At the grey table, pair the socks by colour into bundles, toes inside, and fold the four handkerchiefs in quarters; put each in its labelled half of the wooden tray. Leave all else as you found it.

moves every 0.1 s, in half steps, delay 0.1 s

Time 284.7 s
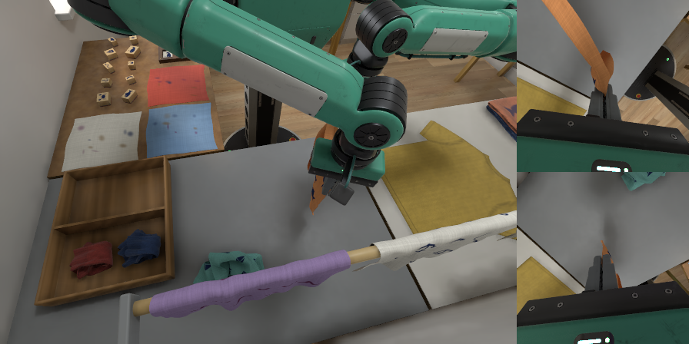C558 R542611306500600500403500524002e458535342 L554610355493600496445499583002e646568383

R552506506500466500500 L490504515
R552506509500466500500e552514495 L488506514500502500500
R549506510500468500500 L489506512
R530500509498480499500 L493502510499502502500
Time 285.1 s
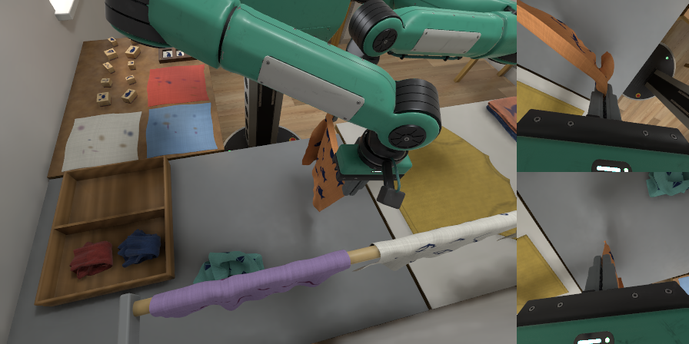C558 R554612308499600500400499494002e468538341 L551612358493600496446499584002e644568382

hold
hold
L499498502
hold
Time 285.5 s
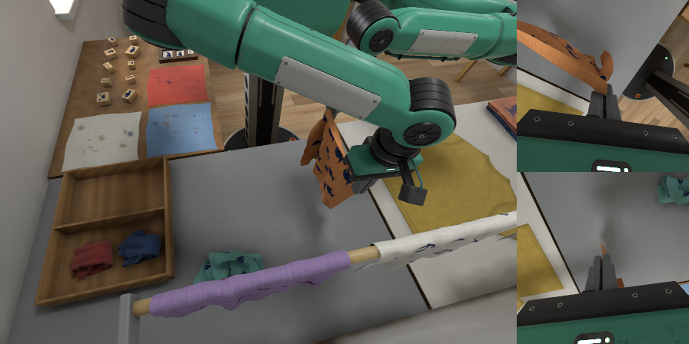C558 R558613309500600500401500485002e472539341 L550612359492600496447499585002e644569382

hold
R499498502 L499498502
R497498501
hold
